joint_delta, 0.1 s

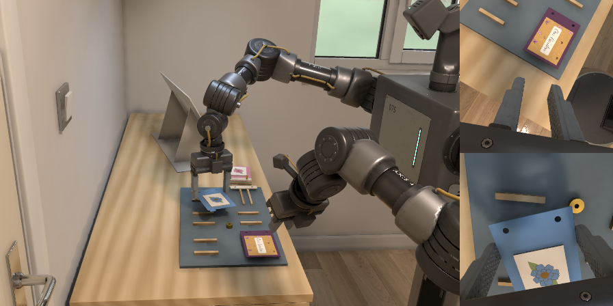R joints 106 17 -118 84 -69 18 52, 589 -180 880, 0 0 -100, -97 -25 0, 84. L joints 87 51 -70 122 -71 10 -89, 482 179 976, 14 -55 -82, -97 -26 1, 28. Torso joints 657. Base. Camera 747 1015 1483, -16 -91 -37, -99 16 4

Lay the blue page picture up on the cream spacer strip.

R528543463566534497301495 L501499500500499500501500 B500500500
